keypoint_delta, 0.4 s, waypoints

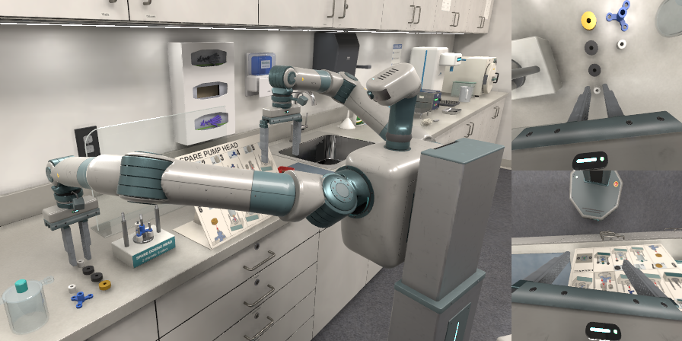R 86 380 1219, 0 100 0, -79 0 -61, 128. L -491 586 910, 0 100 -1, -66 0 -75, 30. Base. Camera 615, 0 34 94, 100 0 0

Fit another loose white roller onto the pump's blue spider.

R500500500 L500513499513501515488501486 B500500500
